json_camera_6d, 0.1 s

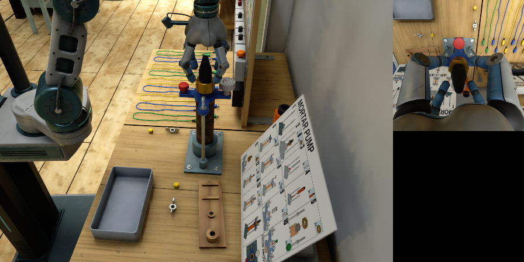R 24 -165 896, 1 75 67, 77 -43 47, 72, tips 0 -45 158, 45 0 158, 0 45 158, -45 0 158. Base. Camera 794, -1 -74 -67
{"arm": {"position": [0.024, -0.165, 0.896], "rotation": [-0.640, -0.509, 0.576, 0.769, -0.430, 0.474], "gripper": 0.072, "thumb": [0.000, -0.045, 0.158], "index": [0.045, 0.000, 0.158], "middle": [0.000, 0.045, 0.158], "ring": [-0.045, 0.000, 0.158]}, "base": [0.000, 0.000, 0.000]}

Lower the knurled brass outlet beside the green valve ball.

{"arm": {"position": [0.024, -0.143, 0.916], "rotation": [-0.640, -0.507, 0.577, 0.768, -0.435, 0.470], "gripper": 0.072, "thumb": [0.000, -0.045, 0.158], "index": [0.045, 0.000, 0.157], "middle": [0.000, 0.046, 0.158], "ring": [-0.045, 0.000, 0.158]}, "base": [0.000, 0.000, 0.000]}
